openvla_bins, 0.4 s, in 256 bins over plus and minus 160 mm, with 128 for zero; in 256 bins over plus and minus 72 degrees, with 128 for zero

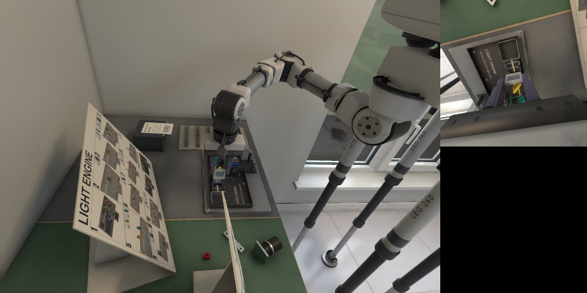R 0 71 713, -10 79 60, -99 -2 -14, 35. Base. Camera 1389, 10 -79 -60

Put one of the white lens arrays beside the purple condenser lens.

127 138 136 128 128 128 58 128 128 128
